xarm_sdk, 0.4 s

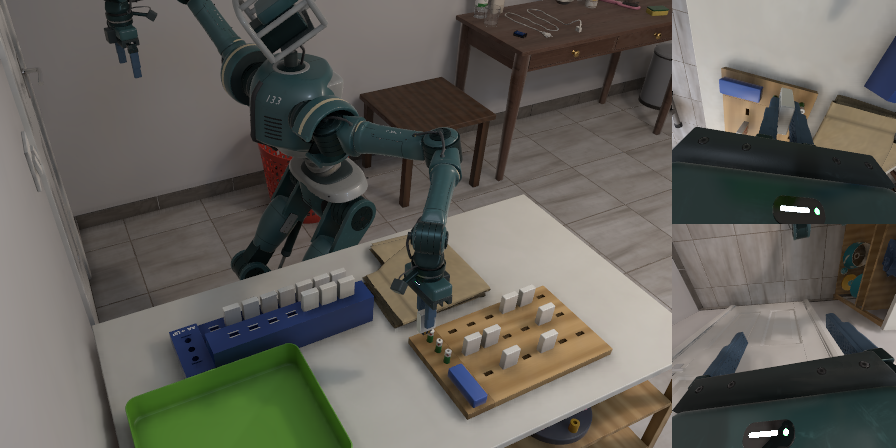R 381 -293 417, 0 0 -100, 0 100 0, 110. L 149 739 160, 1 10 -99, -13 -99 -10, 15. Base. Camera 842 1407 1141, -45 -65 -61, -83 56 0
right.set_servo_cartesian([381.0, -293.3, 417.1, -179.9, 0.0, 179.9])
right.set_gripper_position(850)
left.set_servo_cartesian([149.4, 739.1, 160.1, -174.1, 0.1, -7.7])
left.set_gripper_position(116)
base.move(0.0, 0.0, 0.0)

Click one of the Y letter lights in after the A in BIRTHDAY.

right.set_servo_cartesian([380.9, -293.2, 417.1, -180.0, 0.0, 179.9])
left.set_servo_cartesian([223.7, 666.0, 161.5, -175.4, 0.1, -7.7])
left.set_gripper_position(7)
base.move(-0.1, 0.0, 0.0)
